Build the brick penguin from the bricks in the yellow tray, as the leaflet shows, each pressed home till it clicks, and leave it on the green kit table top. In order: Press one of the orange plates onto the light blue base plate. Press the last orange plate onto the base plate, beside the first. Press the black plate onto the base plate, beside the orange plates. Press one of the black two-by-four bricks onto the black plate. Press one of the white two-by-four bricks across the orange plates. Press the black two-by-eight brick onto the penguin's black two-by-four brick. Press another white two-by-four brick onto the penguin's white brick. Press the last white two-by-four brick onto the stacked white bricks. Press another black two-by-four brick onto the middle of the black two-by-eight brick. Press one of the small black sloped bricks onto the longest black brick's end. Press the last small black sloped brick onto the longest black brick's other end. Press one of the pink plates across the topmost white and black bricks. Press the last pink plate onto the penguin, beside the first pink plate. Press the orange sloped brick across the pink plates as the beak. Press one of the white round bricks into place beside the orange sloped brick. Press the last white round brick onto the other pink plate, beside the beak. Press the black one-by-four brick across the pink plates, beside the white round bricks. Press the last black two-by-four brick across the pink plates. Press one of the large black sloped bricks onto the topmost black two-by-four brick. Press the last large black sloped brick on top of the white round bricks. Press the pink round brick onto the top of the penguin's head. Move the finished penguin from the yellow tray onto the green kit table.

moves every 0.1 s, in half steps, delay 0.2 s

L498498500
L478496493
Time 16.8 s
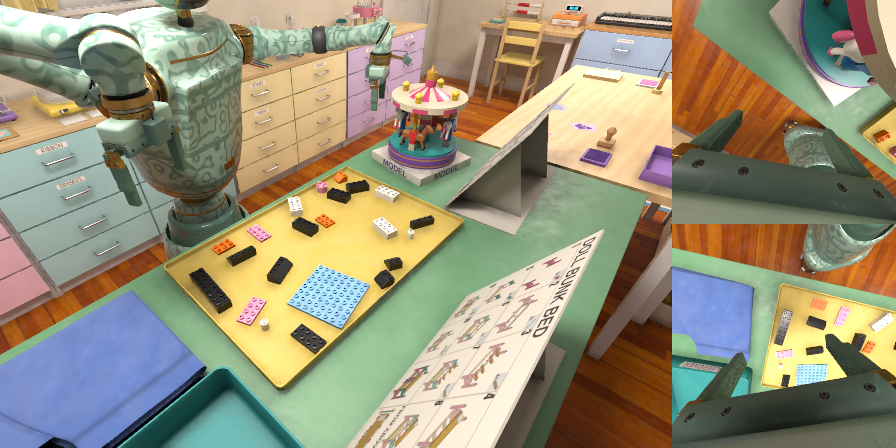C539 R421586385500600499530501595110e351522395 L535614559501600501470501405110e485574609

L443490483
L418484473
L406480465498500502500
R498498500 L407480457
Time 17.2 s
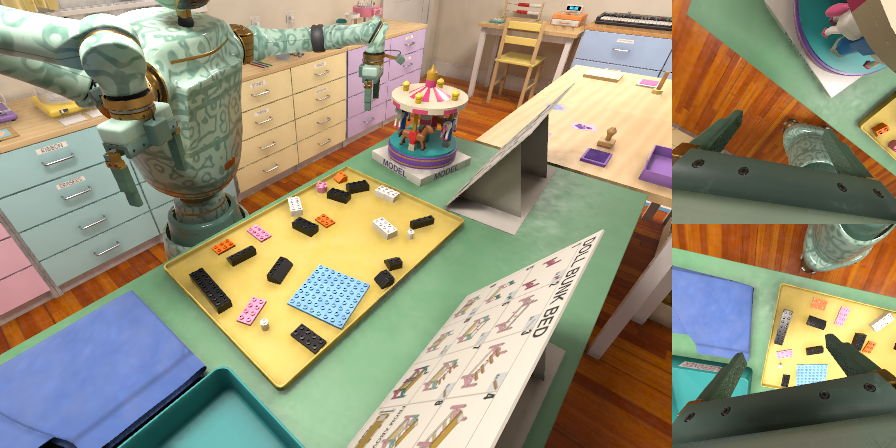C539 R421586385499600499530501595110e351522395 L530614557501600501470501405110e483573611

L411480451500500502500
L423480450
L439482455
L460488468
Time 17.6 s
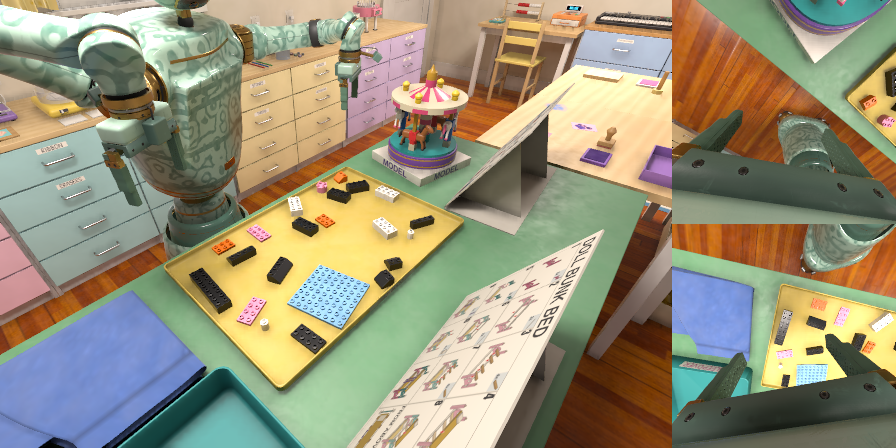C539 R421586385499600499530501595110e351522395 L510610548501600500470500405110e482569613

hold
L496498496
hold
hold
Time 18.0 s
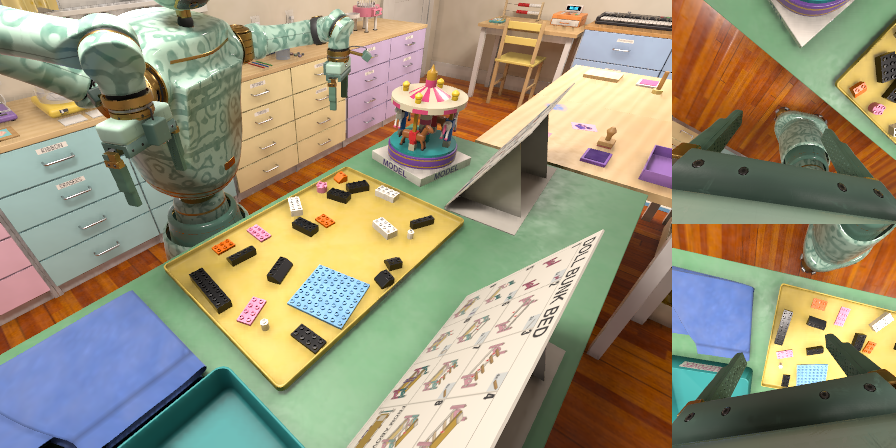C539 R421586385499600499530501595110e351522395 L502607541501600500470500405110e484566610

hold
L498498502
R498488502e501474512 L498488502e496478500
R496472502500500498500e501446520 L498470500e490450503
R496454500e501430520 L498452500e486432501
R496446500e503430516 L496444500e484428501
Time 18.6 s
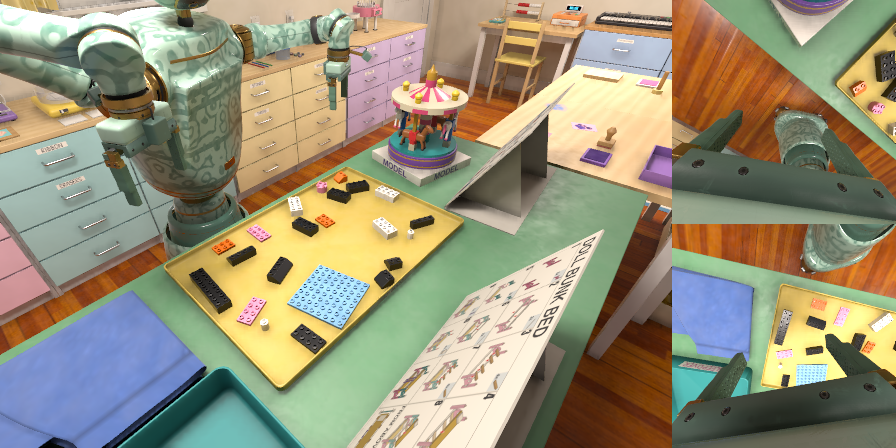C539 R421585385499600499530501595110e351520396 L502606541500600500470500405110e484565610

R498444500e505436514 L500444500e486430499
R500454500e502446508 L500454500e488440499
R502460500e504452502 L500462500e488448499
R500460500e504452500 L500462500e488448499
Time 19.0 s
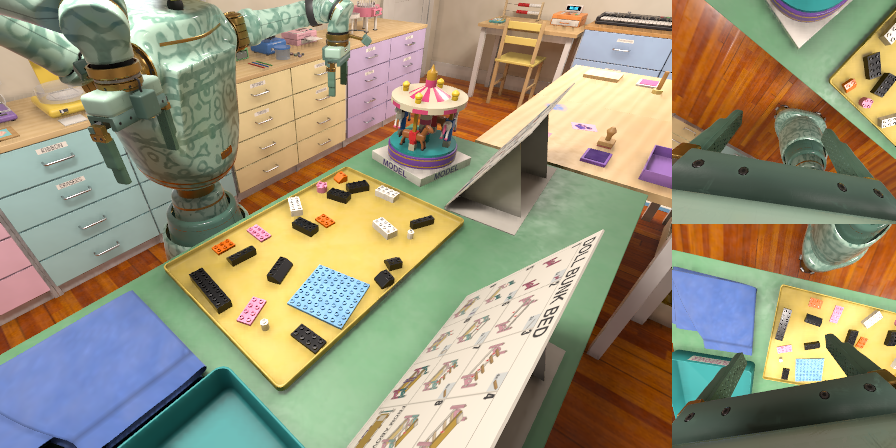C539 R420574386500600499530501595110e351505400 L501595541500600500470500405110e481550610

R500462500e504452500 L502460500e488446499
R500472500e506458496 L500470500e490452499
R502488500500500500500e508474496 Le494472498
Re506492498 L500500500
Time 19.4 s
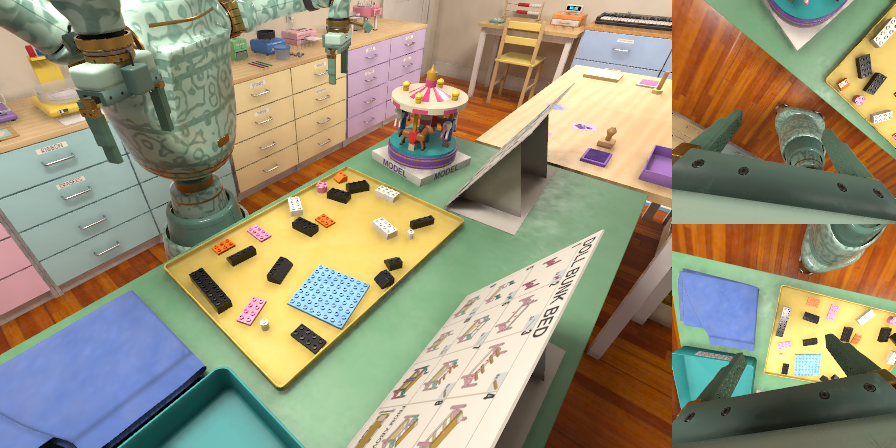C539 R421566385500600499530501595110e352495401 L501587541500600500470500405110e478538610

hold
R500498500500500500500
hold
hold
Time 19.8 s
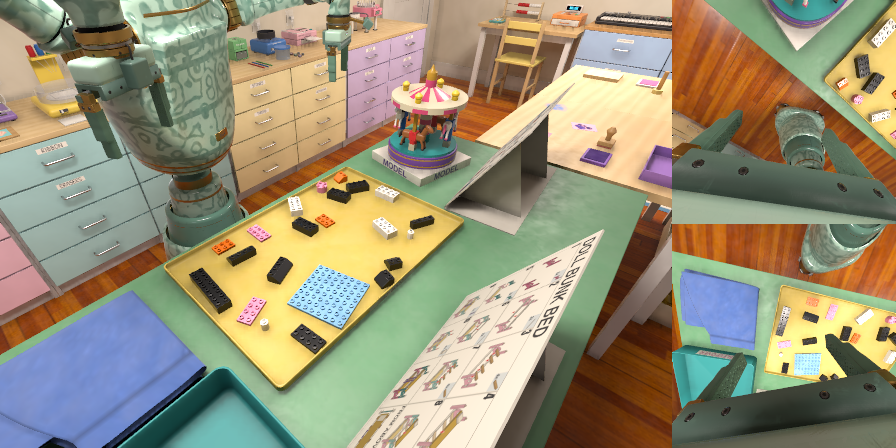C539 R421564385500600499530501595110e353491400 L502585541500600500470500405110e478535609

B502499495
B507496485
B512492473
L502500496 B516489463
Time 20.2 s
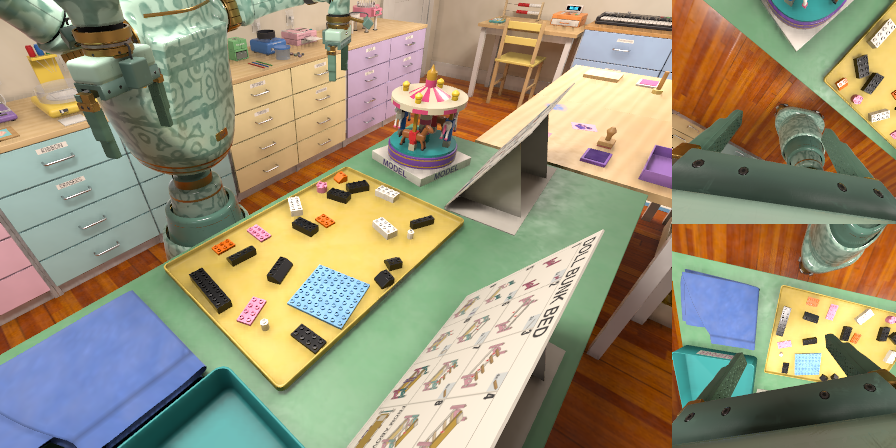C539 R421564385500600499530501595110e353491400 L502585541500600500470500405110e478535609

B520486455
B523484448
R500498500 B525482443
B526482441
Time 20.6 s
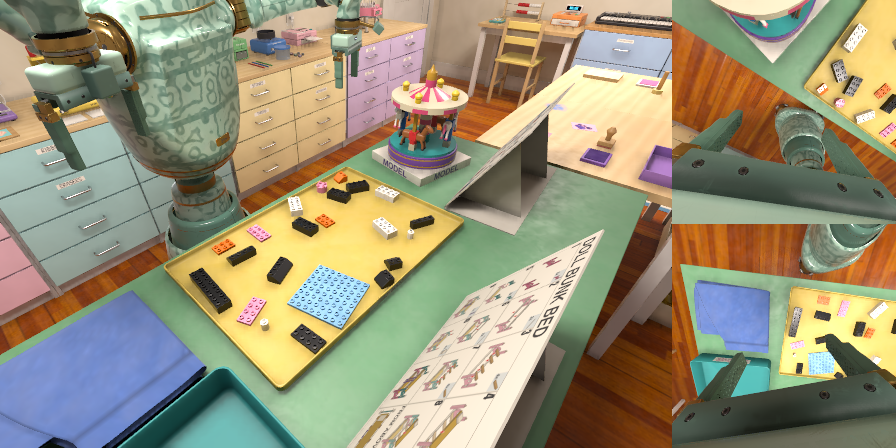C539 R412564375500600499540501592110e346491397 L509585521500600500460500408110e492535591

B526482440
B525482443
B523483447
B520486454
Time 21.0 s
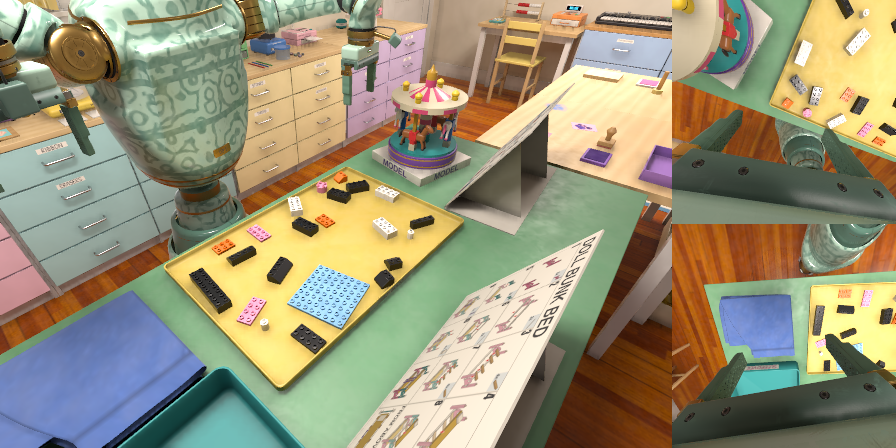C539 R395564360499600499555501583110e333491393 L516585487500600500445500417110e512535559

B516489463
B512492473
B507496485
hold
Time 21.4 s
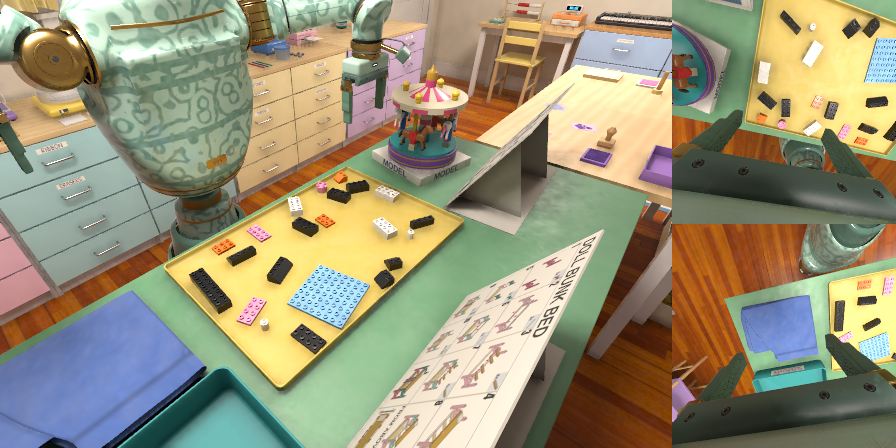C539 R380564350500600500566501575110e323491391 L516585461500600500434500425110e523535531

hold
hold
hold
hold
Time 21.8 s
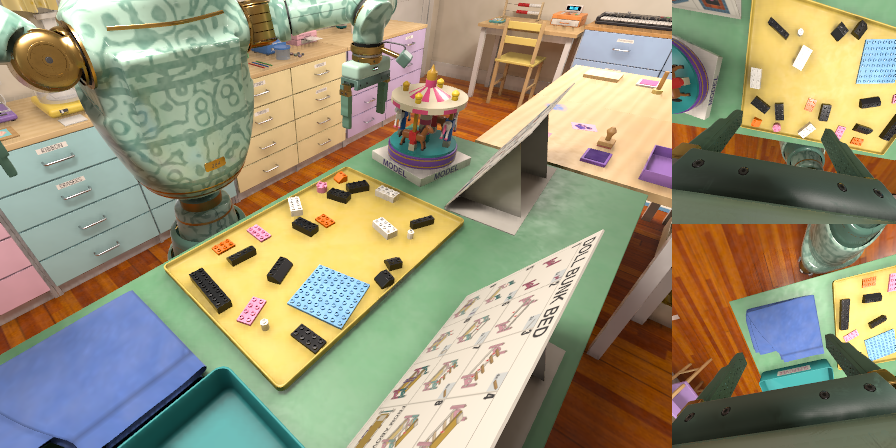C539 R376564349499600499569501573110e321491391 L516585454500600500431500427110e524535525

hold
R498500502500500498500
R496504502502500496500
R492508502506502492500e476524495
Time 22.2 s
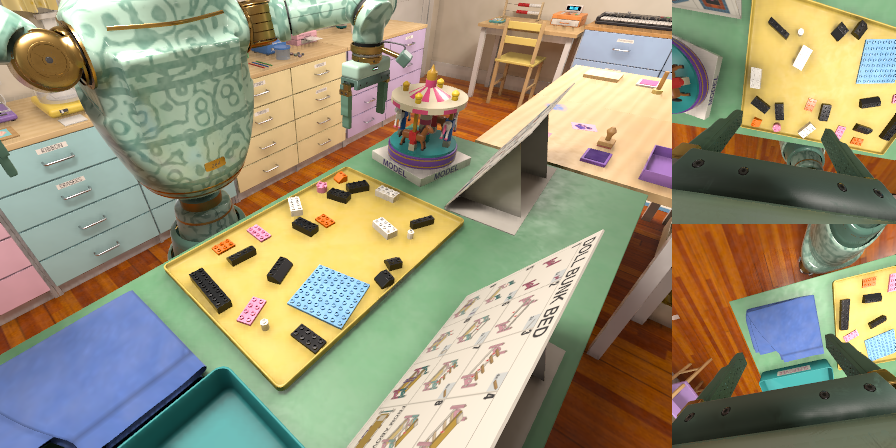C539 R376564348499600499569501573110e321491391 L516585454500600500431500427110e524535525

R490512503507502488500e466536494
R492518504507500484500e459546492
R496524508509498481500e457558488
R505530512513496479500e457570482
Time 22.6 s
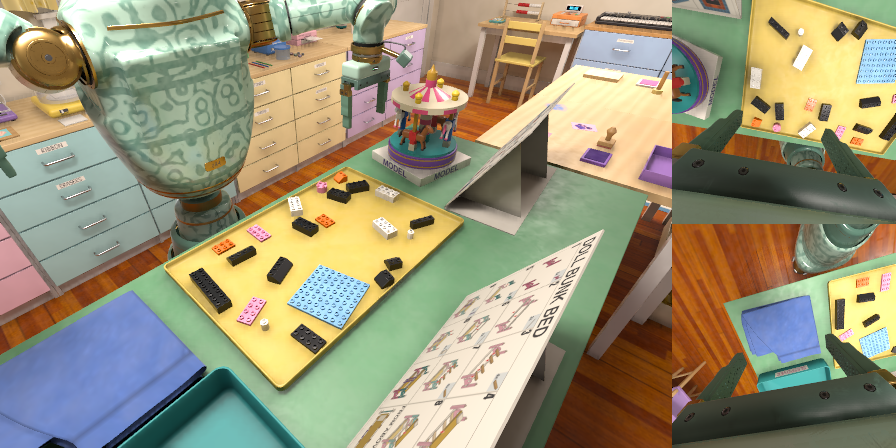C539 R375566349505600503569494572110e316496391 L516585454500600500431500427110e524535526

R515534513515492477500e463582476
R527536519515488477500e470590470
R541538524515482475500e480598463
R556536529515476475500e494600456
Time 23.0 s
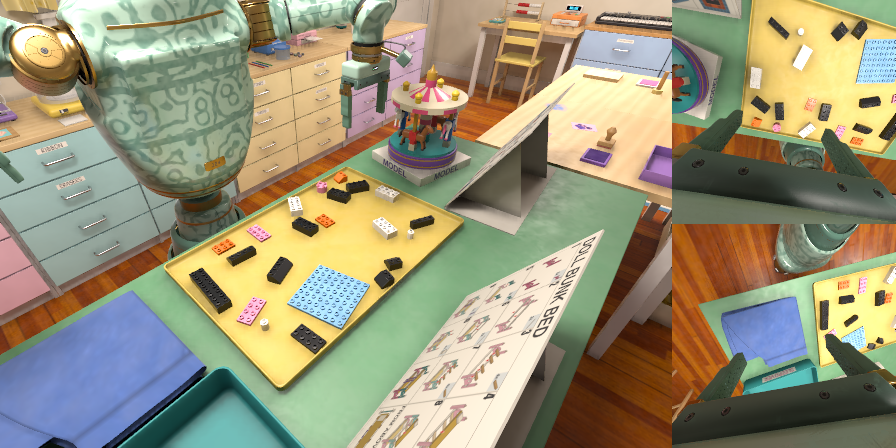C539 R375571351519598510566480573110e307511387 L516585454500600500431500427110e524535526

R572530534513470475500e513598447
R584524539509464477500e533592440
R591514545505458480500e550576435
R595504551501454484500
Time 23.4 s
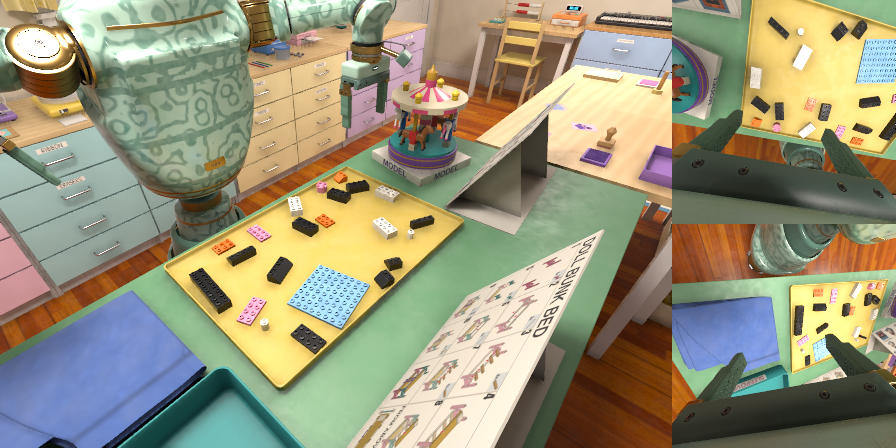C539 R385580356534591525549460578110e306532378 L516585454500600500431500427110e524535526

R593496555495452488500e582546433
R589490557489450491500e591522439
R581484556484448493500e601498444
R571482552480450499500e601480452
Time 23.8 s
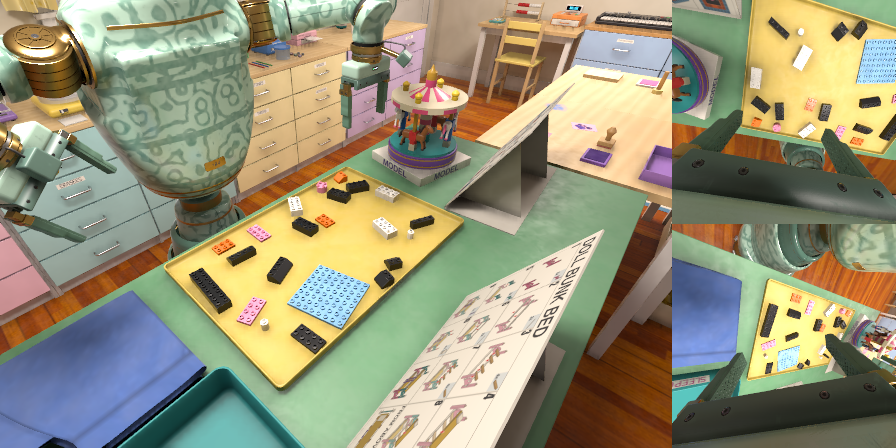C539 R408582367534585540511454588110e320546364 L516585454500600500431500427110e524534526

R561478549476454501500e602462464
R551478543472456504500e593450475
R538480534468460506500e585442485
R531482524468466506500e576436496
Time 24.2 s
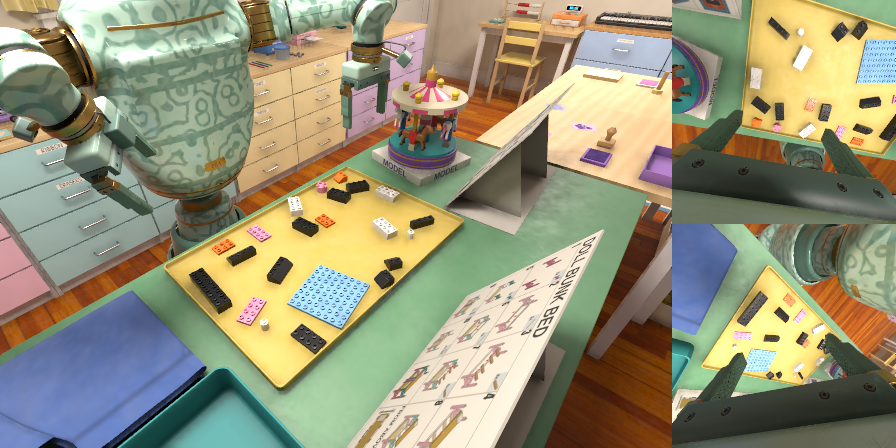C539 R424579378520591538476467591110e342543353 L516585454500600500431500427110e524534525

R525482517468470508500e564436502 Le500500500
R517484513470476508500e555438509
R510486507474482507500e545450511
R508486502478484505500e531456512
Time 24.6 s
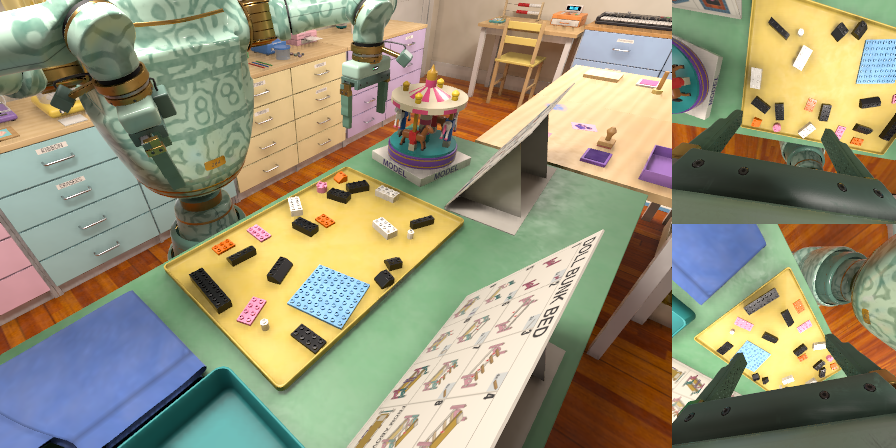C539 R431575384507598519453487587110e359529352 L516585454500600500431500427110e524534525

R506490500484488505500e523466511
R504492500488494503500e517476509
R500496502494498500500e508488506
R498498502498498500500
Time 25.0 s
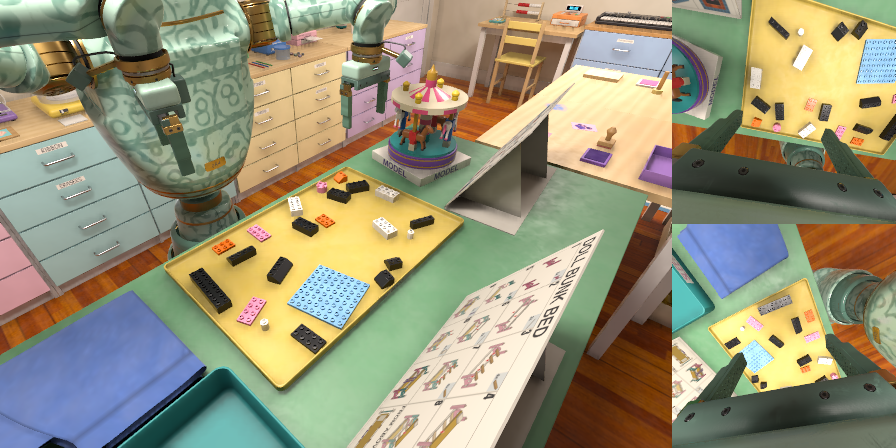C539 R433573385501600504444497583110e367519354 L516585454500600500431500427110e524535525

hold
hold
R500506502500504500500 L502492492500508500500
R498516506500510500500 L505484480500518500500
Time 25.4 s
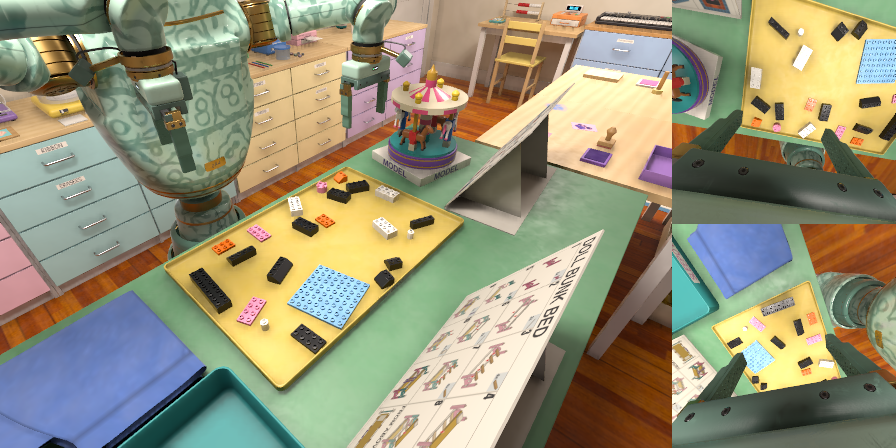C539 R433572385500600500442500581110e368518355 L516585454500600500431500427110e524535525

R497534514500518500500 L512472459500532500500
R497548520502526500500 L519464441500546500460
R498562528502536500500 L523460419500564500460
R496572534500546500460 L529460404498578500466
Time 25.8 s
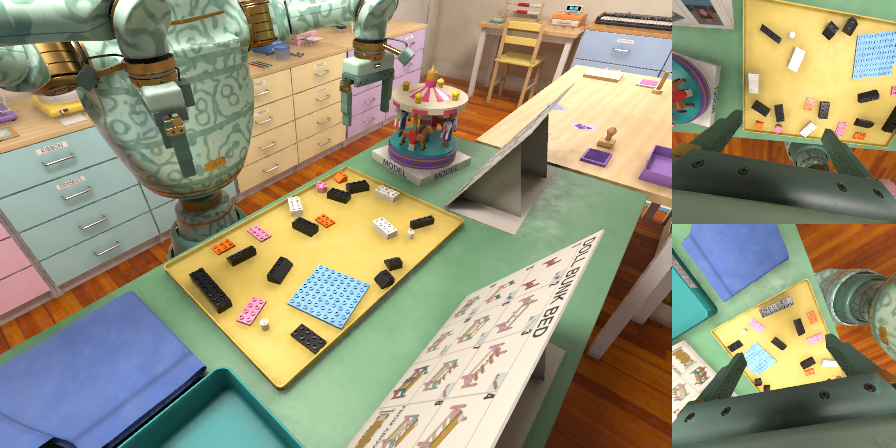C539 R433574386500600500446500584110e369519355 L517583451500600500425500434110e525533521

R494578538500552500460 L529460402498580500500
R494580540500556500463 L527464412498572498500
R494578542500556500500 L520476431498556498500
R494578544500556500500 L515490451498540498500
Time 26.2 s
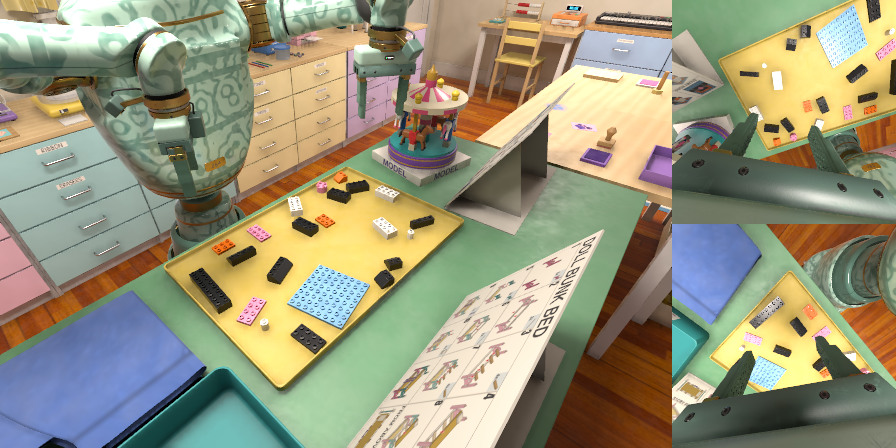C539 R433589392500600500473500596084e374523354 L523574433499600500402499478070e523532501

R494578544500556500500 L509502473498524498500
R494576544500558500500 L503510490
R494576544500558498500 L502508498500502498500
R494578542500554498500e546556507 L500502500
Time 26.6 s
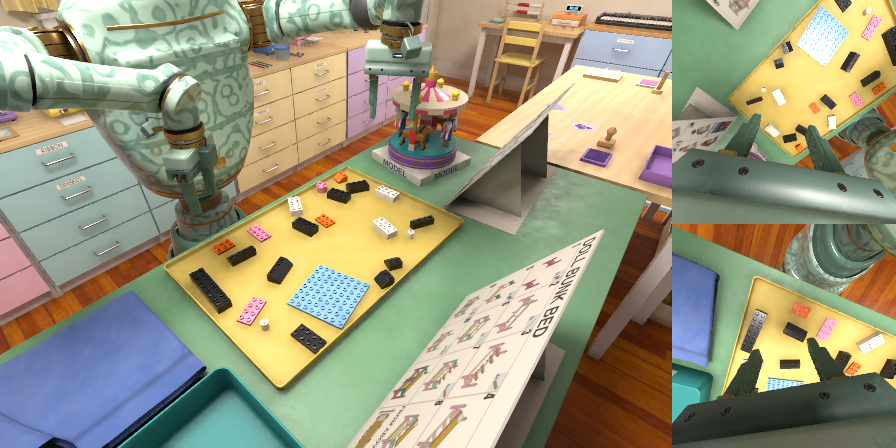C539 R431609402499600500520500598063e385528355 L527570419499600500402499517062e520533488

R494578536502548500500e541566510
R496576530502542500500
R497566522500532498500
R499554516500522498500
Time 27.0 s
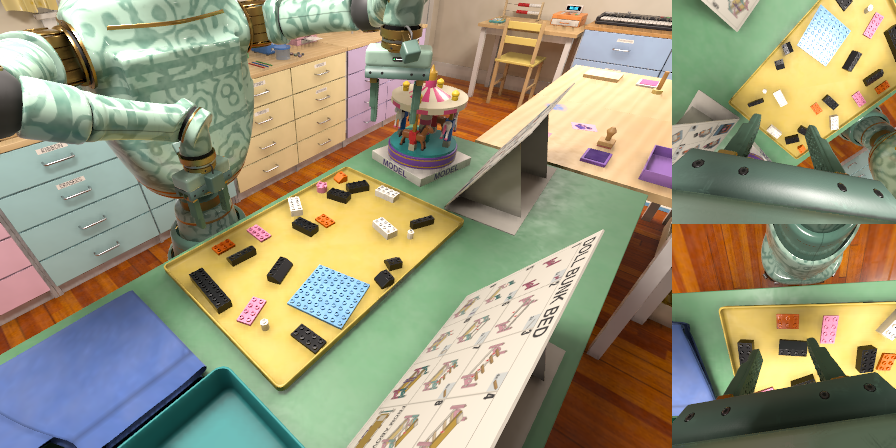C539 R430626411499600500556500583063e395539357 L527571418500600500402500518062e520534488

R499536510500512500500
R498522506500506500500
hold
hold
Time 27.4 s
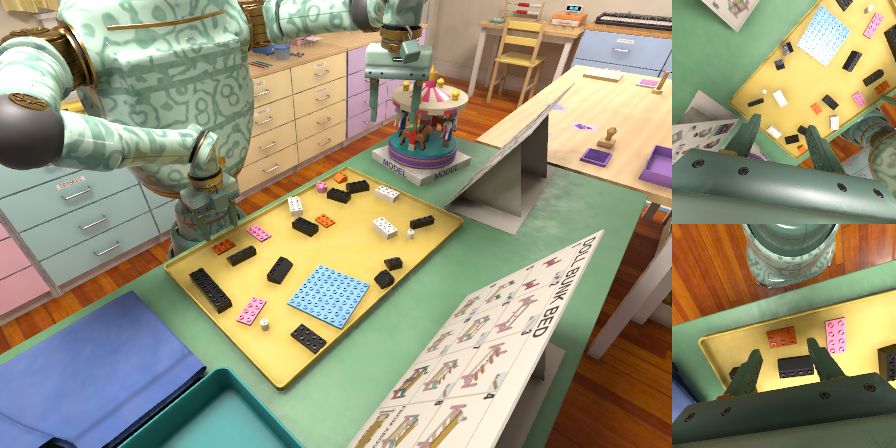C539 R430637414500600500570500571063e400549359 L528571418500600500402500518062e520534488

hold
hold
R500500500
hold
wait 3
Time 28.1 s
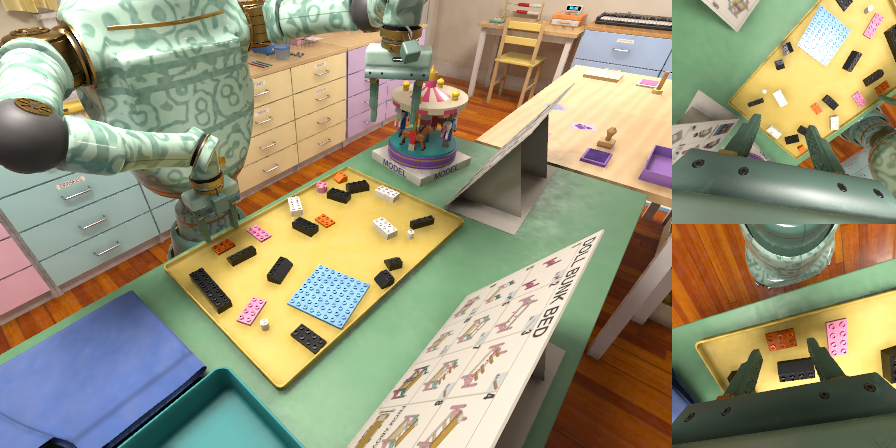C539 R430639414500600500571500570063e400551359 L528571418500600500402500518062e520534488

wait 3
R498514496 L498498502
R496528492
R496532494
R500528498
R500522500
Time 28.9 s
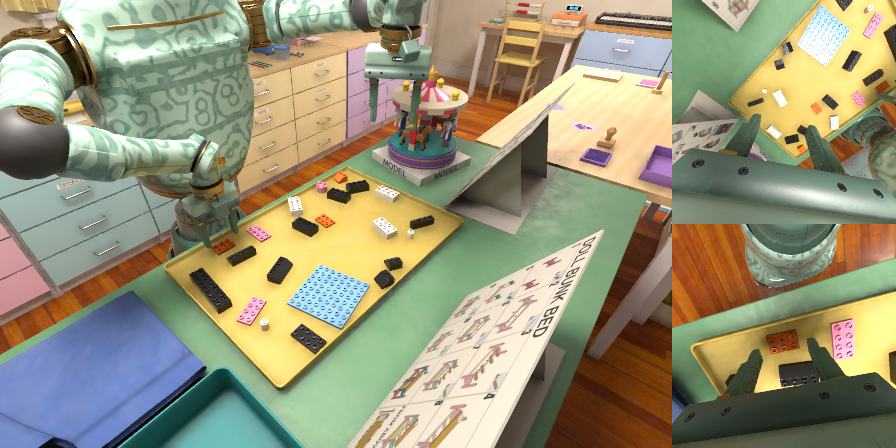C539 R430642414500600500571500570063e399553359 L527571419500600500402500518062e520534488

R500516502
R500508500
R498502500
R498500500
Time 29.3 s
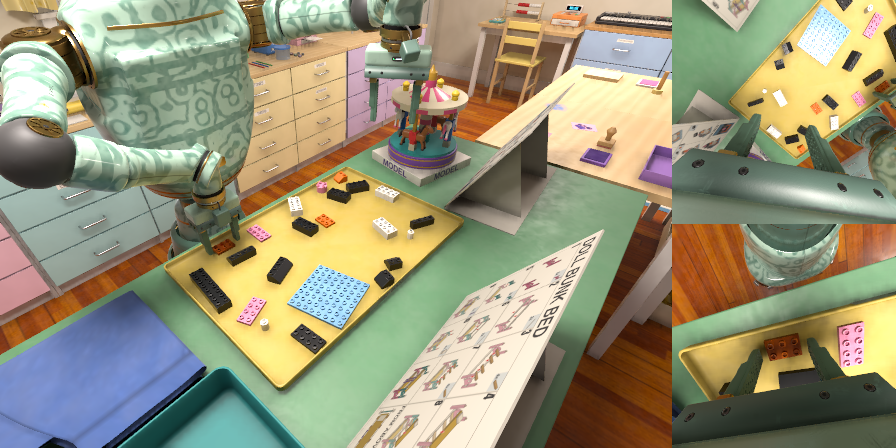C539 R430648413500600500571500570063e399557359 L527571419500600500402500518062e520534488

hold
R500500502500500500480
hold
hold
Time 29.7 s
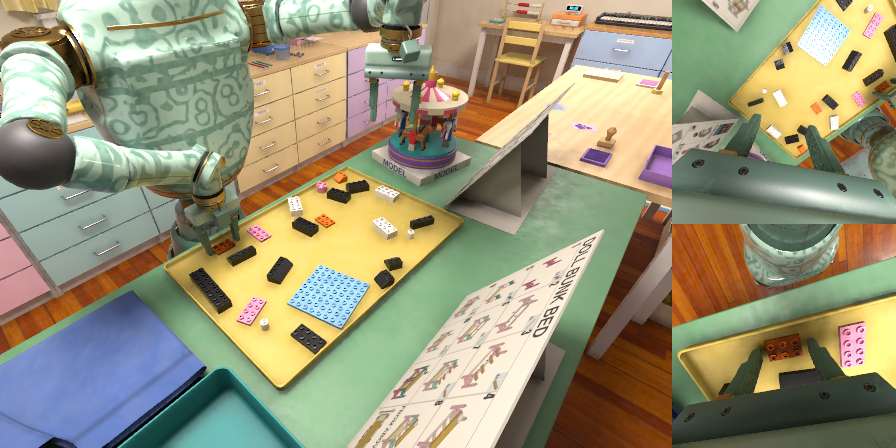C539 R430648413500600500571500570062e399557359 L527571419500600500402500518062e520534488

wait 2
R500504500
R500508500500500500490
R498508500500500500490
R498508500500500500490
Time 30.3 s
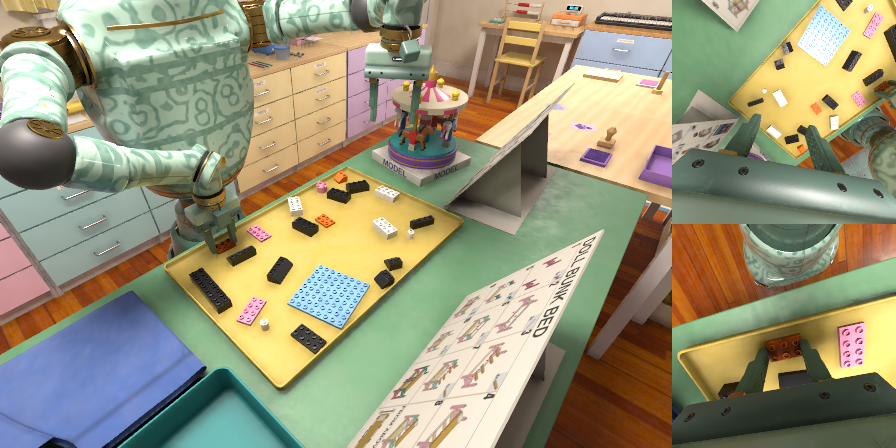C539 R430648413500600500571500570044e399557359 L527571419500600500402500518062e520534488

hold
hold
hold
R498500500
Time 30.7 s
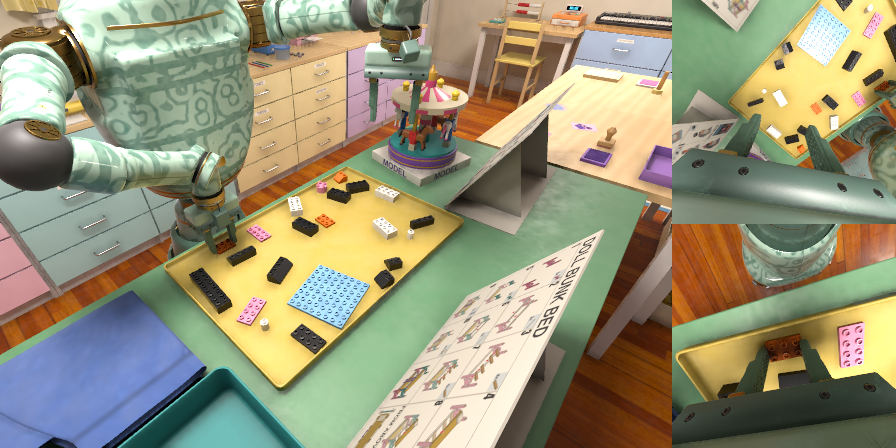C539 R430648413501600501571499571044e398558359 L527571419500600500402500518062e520534488

R498488500
R500470500
R500456500
R498460500
R500474500
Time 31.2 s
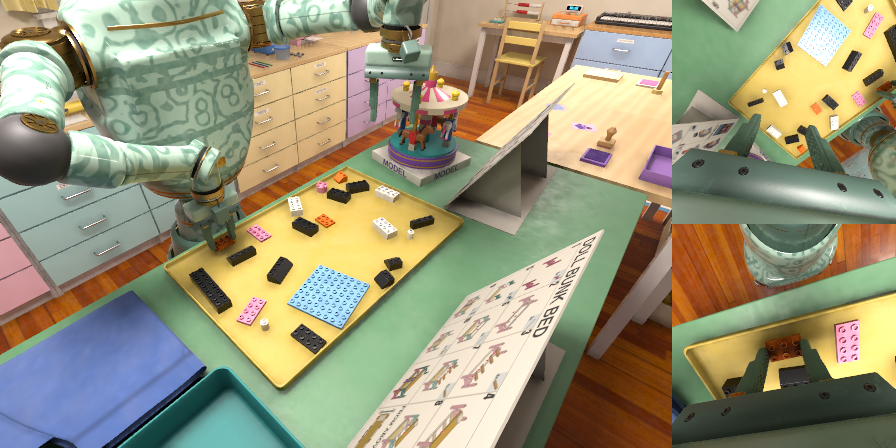C539 R430644413500600500571500571044e399555359 L527571419500600500402500518062e520534488

R500488500
hold
hold
hold
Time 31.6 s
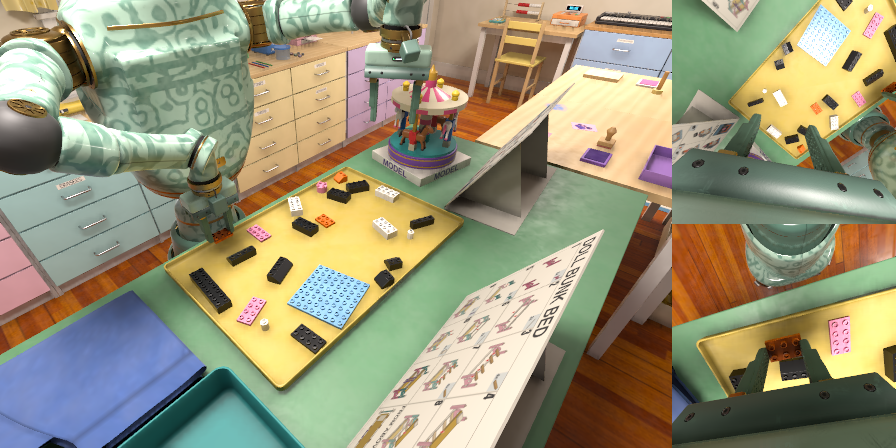C539 R430639413500600500571500570044e398551358 L527571419500600500402500518062e520534488

B502500500
B507500500
B512500500
B515500500
B518500500
B520500500
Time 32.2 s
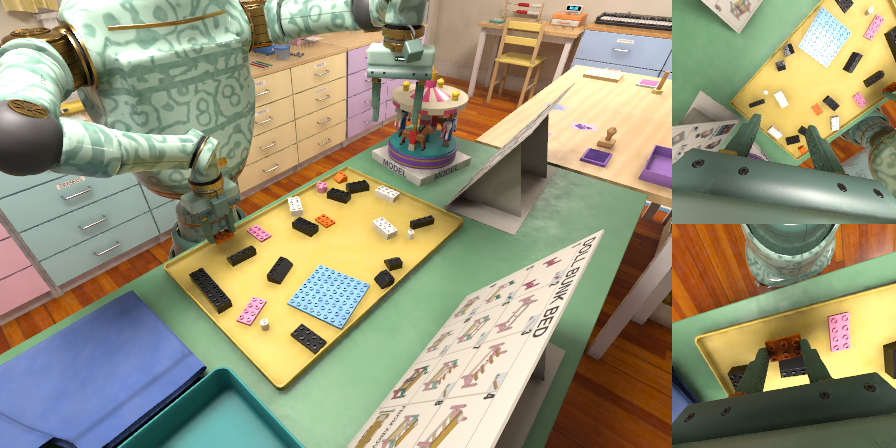C539 R431639412500600500571500570044e400551356 L528571418500600500402500518062e522534486

B522500500
B521500500
B520500500
B517500500
